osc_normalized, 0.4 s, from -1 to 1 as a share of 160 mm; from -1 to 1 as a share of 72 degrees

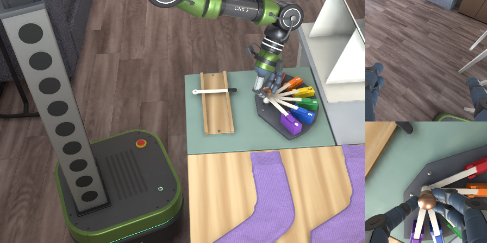R 475 -354 843, 4 1 -100, 90 42 4, 17, tips 0 -18 144, 12 18 145, -12 15 145. L 311 420 991, 69 13 -71, 18 -98 0, 126, tips 0 75 145, 12 -74 147, -12 -74 147. Base. Camera -58 -1256 1780, 20 67 -71, 93 -35 -7

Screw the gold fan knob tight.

[0.000, 0.000, 0.000, 0.000, 0.000, -0.631, 0.96, 0.000, 0.000, 0.000, 0.000, 0.000, 0.000, 0.000, 0.000, 0.000, 0.000, 0.000, 0.000, 0.000, 0.000, 0.000, -1.00, 0.000, 0.000, 0.000, 0.000, 0.000, 0.000, 0.000, 0.000, 0.000, 0.000, 0.000, 0.000]
